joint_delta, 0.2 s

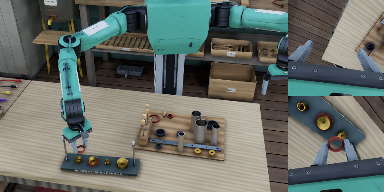R joints 89 49 -103 59 97 -78 -28, 712 -497 871, 0 1 -100, 60 -80 -1, 38. L joints 101 54 -91 91 96 -98 37, 622 356 1048, 0 0 -100, 0 -100 0, 110. Torso joints 601. Camera 1808 -307 1923, -81 6 -59, 8 100 -1

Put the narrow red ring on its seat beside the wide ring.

R475485507449503512455490
